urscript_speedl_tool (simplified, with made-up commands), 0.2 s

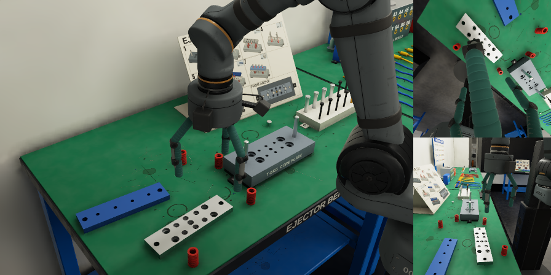R 17 547 681, 0 100 0, -63 0 78, 128. Base. Camera 722, 0 56 83, 100 0 0

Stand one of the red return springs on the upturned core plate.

speedl(in_tool([0.020, -0.009, 0.009, 0.00, 0.00, 0.22]), a=5)
rq_move(80)
set_base([0.000, 0.000, 0.00])
